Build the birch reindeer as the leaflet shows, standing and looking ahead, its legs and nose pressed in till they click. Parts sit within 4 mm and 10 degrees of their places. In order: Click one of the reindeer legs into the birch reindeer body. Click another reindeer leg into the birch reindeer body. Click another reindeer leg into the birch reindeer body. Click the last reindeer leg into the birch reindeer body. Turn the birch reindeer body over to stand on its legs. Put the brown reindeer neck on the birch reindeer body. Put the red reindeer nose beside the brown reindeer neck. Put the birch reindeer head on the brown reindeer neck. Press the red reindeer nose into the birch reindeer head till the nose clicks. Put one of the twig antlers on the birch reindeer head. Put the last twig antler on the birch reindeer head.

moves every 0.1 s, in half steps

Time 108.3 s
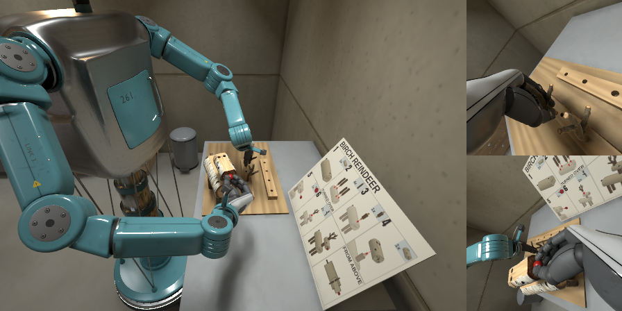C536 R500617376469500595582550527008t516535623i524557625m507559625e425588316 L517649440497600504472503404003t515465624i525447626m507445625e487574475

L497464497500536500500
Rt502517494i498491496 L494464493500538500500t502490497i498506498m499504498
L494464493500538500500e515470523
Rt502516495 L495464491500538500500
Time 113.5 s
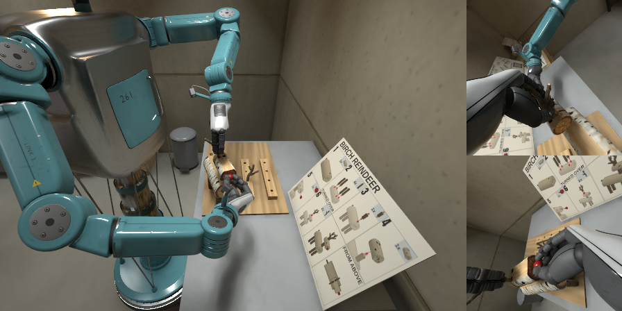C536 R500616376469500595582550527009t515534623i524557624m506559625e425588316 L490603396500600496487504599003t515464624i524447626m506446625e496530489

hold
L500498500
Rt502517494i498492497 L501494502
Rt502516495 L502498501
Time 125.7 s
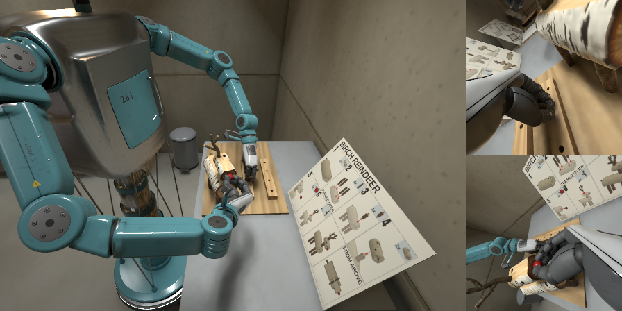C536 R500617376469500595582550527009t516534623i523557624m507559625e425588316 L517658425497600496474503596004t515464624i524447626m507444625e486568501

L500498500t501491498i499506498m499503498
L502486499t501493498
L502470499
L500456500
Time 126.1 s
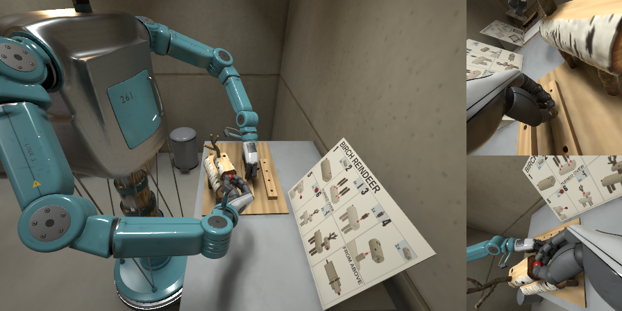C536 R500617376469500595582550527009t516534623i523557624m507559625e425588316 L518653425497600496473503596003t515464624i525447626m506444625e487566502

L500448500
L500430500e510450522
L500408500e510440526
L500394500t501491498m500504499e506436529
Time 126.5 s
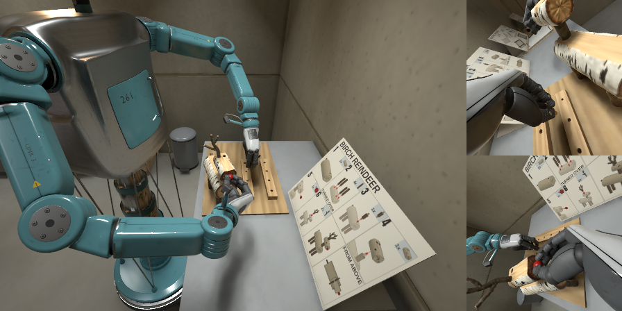C536 R500617376469500595582550527009t516534623i523557624m507559625e425588316 L518637425498600496473503596003t515463624i525447626m506444625e489556507

L498390501t501490497i498506498m500504498e502438529
L498390501m500505498e499444525
L497390497e498444521
L490392486500494500500e499444513
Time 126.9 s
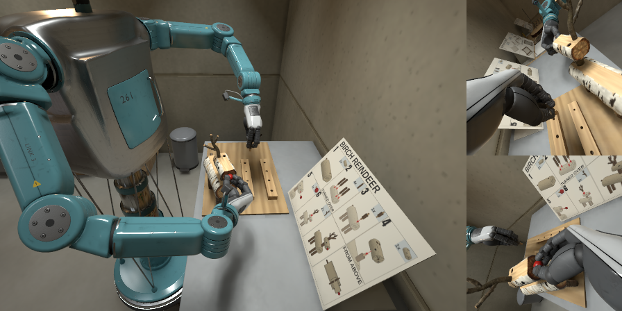C536 R500617376469500595582550527009t516534623i523557624m507559625e425588316 L517614424498600496473504596002t515463624i525448626m506444625e489544512

L478398473500488500500e501444504
L466404460500484500500
L457412450499482498500
L452416443499482498500
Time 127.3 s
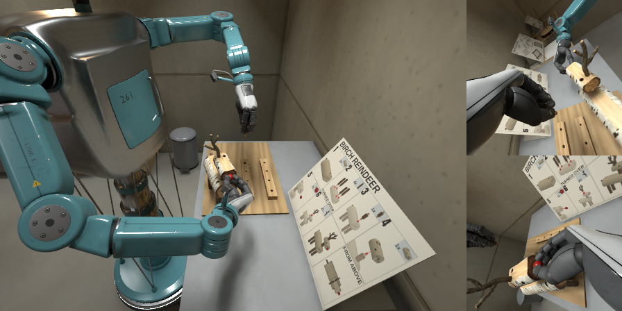C536 R500617376469500595582550527009t516534623i523557624m507559625e425588316 L510594416500600495462504592002t515463624i525448626m506444625e490533511

L449420440500482500500
L446424436502482499500t502490497i497507497
L444436435501482498500e516454431
L451476443499486498500e513472436
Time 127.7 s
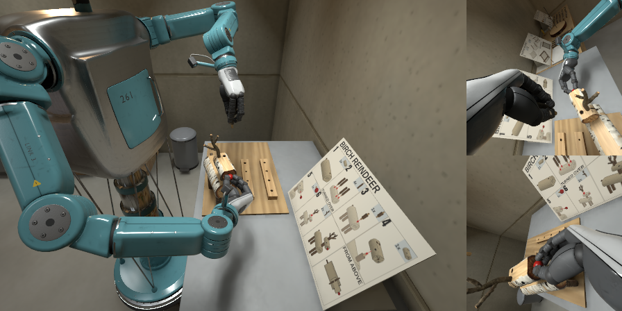C536 R500616376469500595582550527009t516534623i523557624m507559625e425588316 L499580402502600496451504587002t515463624i524448626m506444625e493524500

L463524457499490498500
L479568477500494500500
L493586491
L498584501
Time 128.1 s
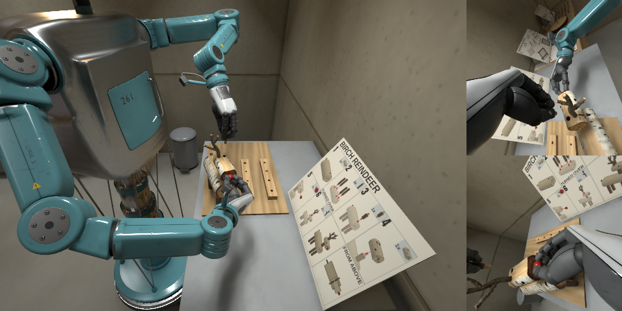C536 R500617376469500595582550527009t516534623i523557624m507559625e425589316 L495594398502600496447504585002t515463624i524447626m506444625e496530492

L498564501
L500534500
L500512500
hold
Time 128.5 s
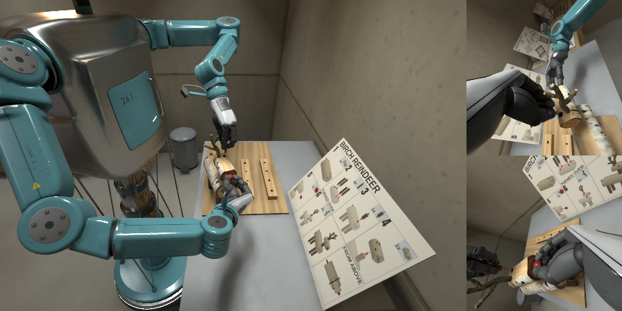C536 R500617376469500595582550527009t516534623i523557624m507559625e425589316 L495600398502600496447504585002t515463624i524447626m506444625e496536491

hold
L498508499500498500500
L493516498502496499500
L493516498
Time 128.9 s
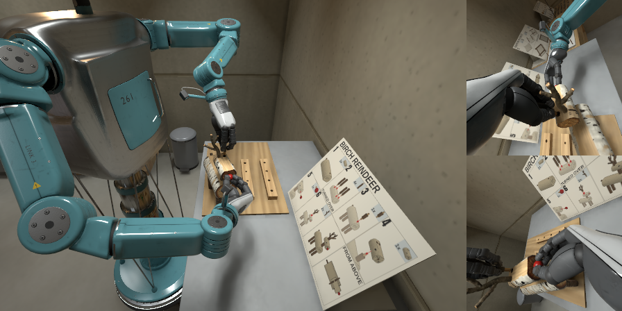C536 R500617376469500595582550527009t516534623i523557624m507559625e425589316 L494602398502600497446504584002t515463624i524447626m506444625e496537490

L498512499500498500500
L500510500e499500498
L501510502
hold
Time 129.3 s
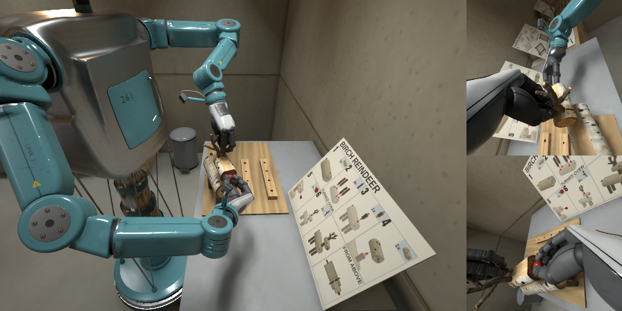C536 R500616376469500595582550527009t516534623i523557624m507559625e425588316 L494604398502600497446504584002t515463624i524447626m506444625e496538489

L500504500
hold
hold
hold
L501504502
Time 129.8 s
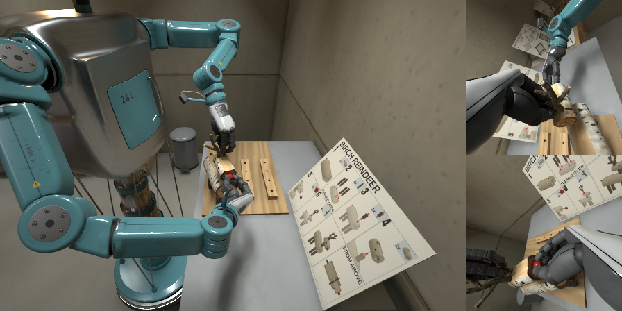C536 R500617376469500595582550527009t516534623i523557624m507559625e425589316 L494604398502600497445504584002t515463624i524447626m506444625e496538489

L501510502
L501514502
L501512502
L501508502
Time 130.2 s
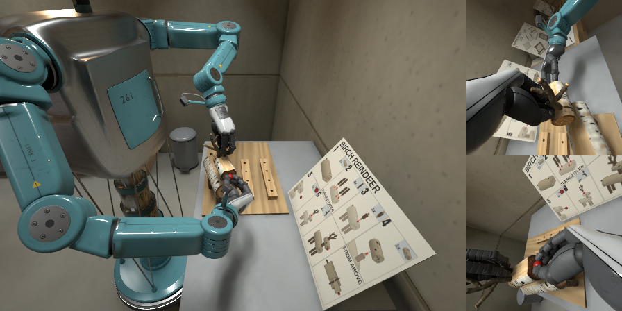C536 R500617376469500595582550527009t516534623i523557624m507559625e425589316 L494606398502600497446504584002t515463624i524447626m506444625e496540490

hold
hold
hold
Lt501495499i499503499m500502499
Lt500501500i500501500m500501500
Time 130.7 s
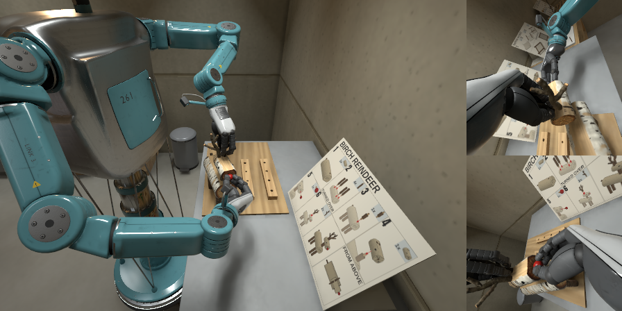C536 R500616376469500595582550527009t516534623i523557624m507559625e425589316 L494607398502600497445504584002t515463624i524447626m506444625e496540490

Li500499500m500499500
Lt500501500i500498500m500498500
Rt501517493m499492496 Lt500502500m500497500
Lt500503500i500498500m500497500
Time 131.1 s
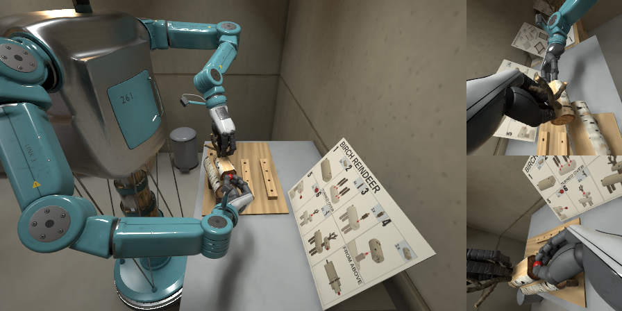C536 R500617376469500595582550527009t516534623i523557624m507559625e425589316 L494607398502600497445504584007t515465625i524445626m506442625e496540490

Lt500508500i500487500m500492500
Rt502518493m500491496 Li500484499
Rt502519493i498491497m500490496 Lt500504500i499491499
Li500499500
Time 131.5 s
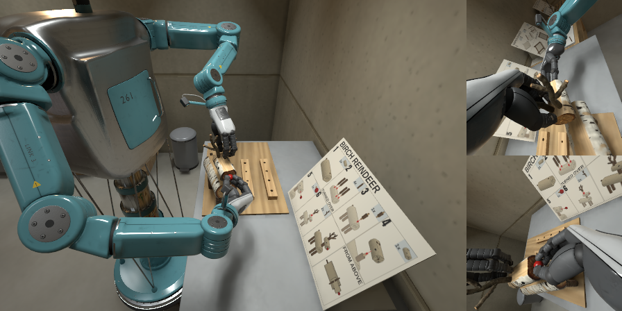C536 R500617376469500595582550527008t515535623i523557625m507560625e425589316 L494607398502600497445504584025t515473625i524431625m506434625e496540490

hold
Li500502500
Rt502517494i499492497m499491496 L507494502500506500500
L518482505502514501500
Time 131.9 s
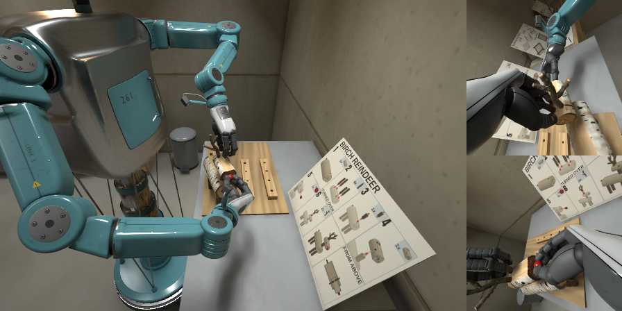C536 R500617376469500595582550527008t515535623i523557625m507560625e425589316 L495606399502600497448504585024t515473625i524434625m506434625e496540490

Rt502516494 L527472509504520501500
Rt502515495m499492496 L532468510504524501500
Ri498493497 L532468510503524503500
Rt502514495 L529472508503520503500
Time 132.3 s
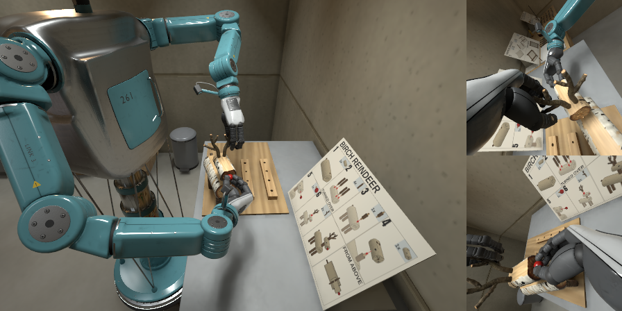C536 R500617376469500595582550527009t515534623i523557625m506559625e425589316 L502600401500600499463501593024t515473625i524434625m506434625e495531493

Rt502515495 L520480505502514501500
L509490504
Rt502517494i499492497m500491496
Rt502518493 L500500500
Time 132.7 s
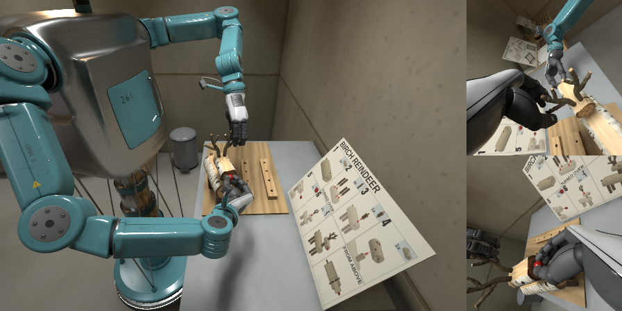C536 R500617376469500595582550527009t515534623i523557624m506559625e425589316 L503598401500600500467500594024t515473625i524434625m506434625e495529494

hold
hold
Lt500496500i500503500m500503500
Lt500494500i500505500m500505500
Li500505500m500505500
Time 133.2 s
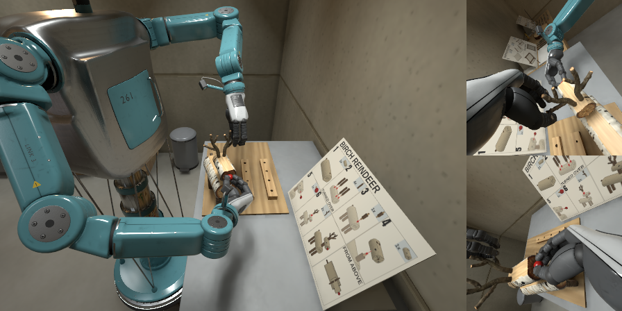C536 R500617376469500595582550527008t515535623i523557624m507559625e425589316 L503598401500600500467500594018t515470625i524436625m506437625e495529494

Lm500502500
Lt501495499i500502499m500502499
Rt502517494 Lt500498500i500502500m500502500
Lt500497499i500501500m500502500
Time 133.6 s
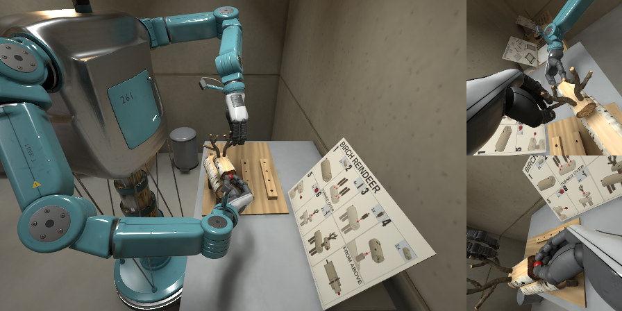C536 R500617376469500595582550527008t515535623i523557624m507559625e425589316 L503598401500600500467499594010t515465624i524440625m506440625e495529494

Lt501494498i499503499m500503499
Lt500501500i500501500m500501500
hold
Rt502516494m499492496 Lt500501500i500499500
